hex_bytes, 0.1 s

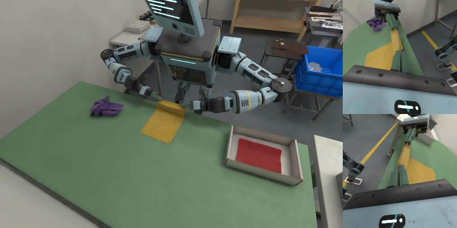R -106 673 755, 85 39 -36, -7 -58 -81, 2. L 38 672 686, -83 38 40, 55 57 60, 2. Base. Camera 751, -4 73 68, 100 5 0

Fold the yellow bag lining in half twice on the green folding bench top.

82991D7C87B5897A33FFD82F6DC7CB8298955CDFFF800800800
